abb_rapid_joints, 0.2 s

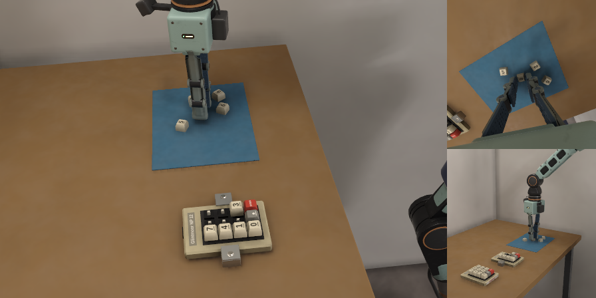R joints 22 55 20 83 -23 47 19, 599 -82 33, 0 1 -100, -21 -98 -1, 23. Torso joints 425. Base. Camera 592 695 590, -3 -76 -65, -100 7 -4
MoveAbsJ [21.6,54.7,20.5,83.0,-22.6,46.6,18.9], vmax, fine, tool0;
g_MoveTo 22.7;
Set_torso [424.6];
Set_base [0.0,0.0,0.0];

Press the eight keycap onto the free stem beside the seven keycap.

MoveAbsJ [21.6,54.9,20.4,83.0,-22.7,46.4,18.9], vmax, fine, tool0;
g_MoveTo 11.8;
Set_base [-0.1,0.0,0.0];
